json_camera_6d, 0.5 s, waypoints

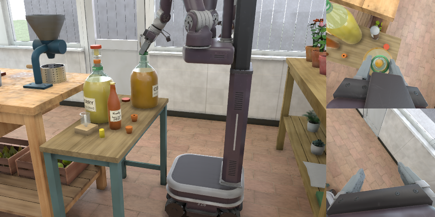R 396 -467 2024, -28 38 88, 62 -63 47, 94. L -113 -325 1589, -52 77 37, 15 -34 93, 51. Base. Camera 563, 0 -94 -34
{"right": {"position": [0.396, -0.467, 2.024], "rotation": [-0.731, -0.679, 0.062, 0.621, -0.625, 0.473], "gripper": 0.094}, "left": {"position": [-0.113, -0.325, 1.589], "rotation": [-0.843, -0.534, -0.057, 0.152, -0.339, 0.928], "gripper": 0.051}, "base": [0.000, 0.000, 0.000]}

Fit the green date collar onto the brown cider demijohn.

{"right": {"position": [0.396, -0.467, 2.024], "rotation": [-0.732, -0.679, 0.061, 0.620, -0.626, 0.472], "gripper": 0.094}, "left": {"position": [-0.113, -0.293, 1.601], "rotation": [-0.840, -0.540, -0.055, 0.160, -0.344, 0.925], "gripper": 0.045}, "base": [0.000, 0.000, 0.000]}
